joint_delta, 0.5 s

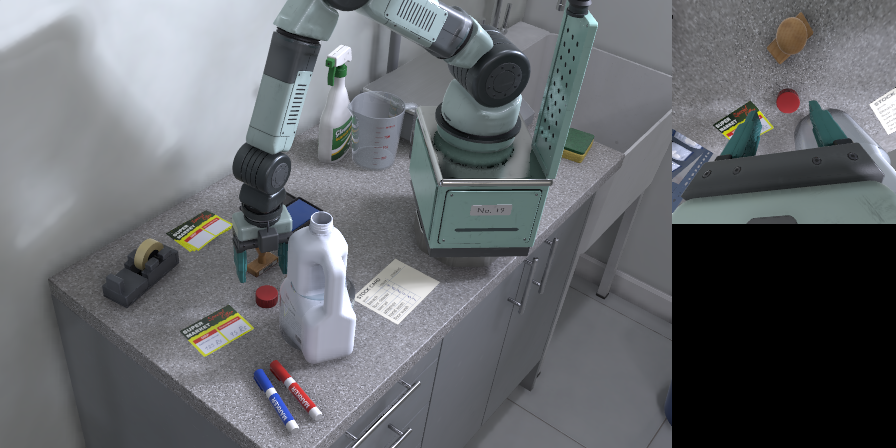R joints -15 51 15 108 -28 24 -55, 411 174 77, 0 0 -100, -96 -26 0, 68. Camera 424 1262 1069, -10 -77 -63, -99 8 6

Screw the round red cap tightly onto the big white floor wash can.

R472546471494487455523500
